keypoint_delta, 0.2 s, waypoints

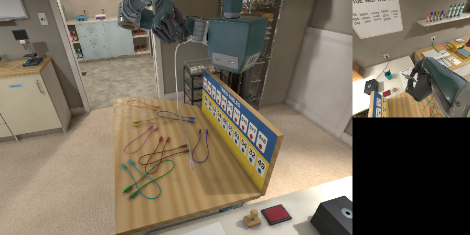R 26 138 586, 59 77 -25, -39 0 -92, 1, tips 18 35 106, 19 56 108, 7 45 63, -10 43 56, -22 41 52. Base. Camera 689, -2 55 84, 100 4 0

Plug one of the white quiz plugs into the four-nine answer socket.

R491543473503500512510500519t500504498i501496498m500499500r500500500l500500500 B500500500
